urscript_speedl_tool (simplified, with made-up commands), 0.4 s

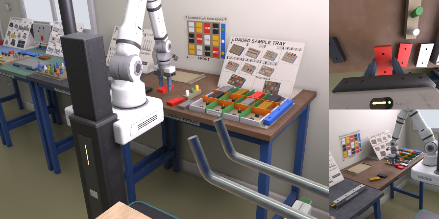R -31 604 1685, 0 100 0, 78 0 -62, 42. Base. Camera 673, -2 40 92, 100 6 0

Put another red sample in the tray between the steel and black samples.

speedl(in_tool([0.077, 0.219, -0.038, 0.00, 0.00, 0.01]), a=5)
rq_move(181)
set_base([0.000, 0.000, 0.000])
